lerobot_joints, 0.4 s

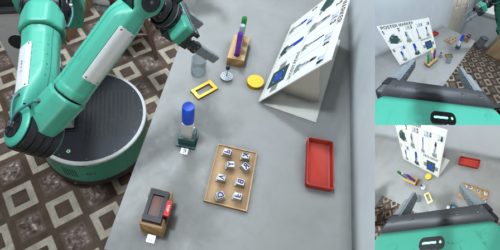R joints -5 84 43 122 -89 84 21, 481 -463 339, 66 14 -74, 18 -98 -2, 110. L joints 63 36 -26 113 -83 78 -12, 551 97 365, 22 -87 -45, -97 -23 -4, 110. Torso joints 546. Base. Camera 362 -1108 931, 7 56 -83, 99 -11 1
{"right_j1.pos": -4.9, "right_j2.pos": 84.3, "right_j3.pos": 42.6, "right_j4.pos": 122.4, "right_j5.pos": -88.8, "right_j6.pos": 84.4, "right_j7.pos": 21.4, "right_grip.pos": 100, "left_j1.pos": 63.4, "left_j2.pos": 36.0, "left_j3.pos": -26.4, "left_j4.pos": 113.2, "left_j5.pos": -83.3, "left_j6.pos": 77.9, "left_j7.pos": -11.5, "left_grip.pos": 100, "t1.pos": 546.4, "forward.pos": 0.0, "left.pos": 0.0, "turn_left.pos": 0.0}

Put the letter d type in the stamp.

{"right_j1.pos": -0.3, "right_j2.pos": 99.2, "right_j3.pos": 23.3, "right_j4.pos": 116.0, "right_j5.pos": -86.0, "right_j6.pos": 80.8, "right_j7.pos": 42.4, "right_grip.pos": 100, "left_j1.pos": 63.3, "left_j2.pos": 36.1, "left_j3.pos": -26.4, "left_j4.pos": 113.2, "left_j5.pos": -83.2, "left_j6.pos": 77.8, "left_j7.pos": -11.5, "left_grip.pos": 100, "t1.pos": 547.0, "forward.pos": 0.1, "left.pos": 0.2, "turn_left.pos": 0.0}
